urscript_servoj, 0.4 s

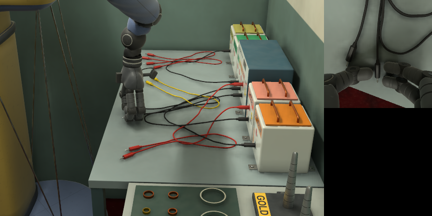R joints 81 58 -123 127 -62 -25 -139, 437 -344 5, -7 -4 -100, 39 -92 1, 18, tips 0 -21 159, 15 20 160, -15 19 160. Torso joints 878. Base. Camera 604 -1704 682, -4 90 -43, 100 5 0
servoj([1.4086, 1.0162, -2.1432, 2.2124, -1.0872, -0.4340, -2.4212])
rq_move(225)
set_thumb([0.000, -0.021, 0.159])
set_index([0.015, 0.020, 0.160])
set_middle([-0.015, 0.019, 0.160])
set_torso([0.878])
set_base([0.000, 0.000, 0.0000])

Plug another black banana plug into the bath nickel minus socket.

servoj([1.4099, 1.0076, -2.1382, 2.2041, -1.0898, -0.4253, -2.4143])
rq_move(223)
set_index([0.015, 0.021, 0.160])
set_middle([-0.015, 0.020, 0.160])
